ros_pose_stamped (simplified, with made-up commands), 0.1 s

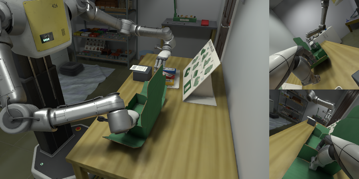R 569 -80 789, -15 20 -97, 0 98 20, 0, tips 18 42 123, 20 56 123, 7 49 67, -10 47 58. L 561 353 880, 3 -39 -92, -6 92 -39, 45, tips 14 -20 134, 26 -81 135, 6 -81 135, -10 -43 71. Base. Camera 875 -633 1403, -37 76 -54, 90 44 0
right_pose: {position: {x: 0.5690, y: -0.0798, z: 0.7886}, orientation: {x: 0.006, y: -0.992, z: -0.100, w: 0.077}}
right_gripper: {position: 0.0000}
right_thumb: {thumb_x: 0.0182, thumb_y: 0.0421, thumb_z: 0.1230}
right_index: {index_x: 0.0200, index_y: 0.0559, index_z: 0.1227}
right_middle: {middle_x: 0.0073, middle_y: 0.0486, middle_z: 0.0668}
right_ring: {ring_x: -0.0102, ring_y: 0.0468, ring_z: 0.0579}
left_pose: {position: {x: 0.5613, y: 0.3526, z: 0.8804}, orientation: {x: -0.031, y: 0.980, z: -0.198, w: 0.009}}
left_gripper: {position: 0.0445}
left_thumb: {thumb_x: 0.0136, thumb_y: -0.0201, thumb_z: 0.1341}
left_index: {index_x: 0.0258, index_y: -0.0807, index_z: 0.1354}
left_middle: {middle_x: 0.0065, middle_y: -0.0811, middle_z: 0.1350}
left_ring: {ring_x: -0.0105, ring_y: -0.0432, ring_z: 0.0710}
base: {forward: 0.0000, left: 0.0000, turn_left: 0.000}

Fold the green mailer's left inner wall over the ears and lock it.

right_pose: {position: {x: 0.5665, y: -0.0817, z: 0.7750}, orientation: {x: 0.003, y: -0.990, z: -0.102, w: 0.100}}
right_thumb: {thumb_x: 0.0222, thumb_y: 0.0691, thumb_z: 0.1088}
right_index: {index_x: 0.0248, index_y: 0.0343, index_z: 0.1074}
right_middle: {middle_x: 0.0072, middle_y: 0.0479, middle_z: 0.0685}
right_ring: {ring_x: -0.0107, ring_y: 0.0463, ring_z: 0.0606}
left_pose: {position: {x: 0.5634, y: 0.3385, z: 0.8356}, orientation: {x: -0.023, y: 0.975, z: -0.222, w: 0.006}}
left_gripper: {position: 0.0446}
left_thumb: {thumb_x: 0.0138, thumb_y: -0.0199, thumb_z: 0.1341}
left_middle: {middle_x: 0.0064, middle_y: -0.0810, middle_z: 0.1349}
left_ring: {ring_x: -0.0105, ring_y: -0.0439, ring_z: 0.0703}
